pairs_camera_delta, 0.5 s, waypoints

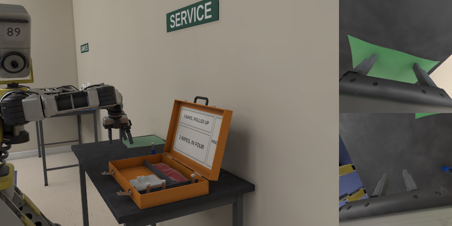R -262 134 1526, -4 95 30, 92 -9 38, 40. L -241 157 1826, 26 93 26, -44 -13 89, 101. Base. Camera 450, -3 -99 -16

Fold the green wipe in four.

R: position x=-5 y=+0 z=+11 rotation rx=+0.1 ry=-2.9 rz=-0.4 | L: position x=+1 y=+1 z=-1 rotation rx=-1.6 ry=-0.2 rz=+2.6 | base forward=+0 left=+0 turn_left=+0.0
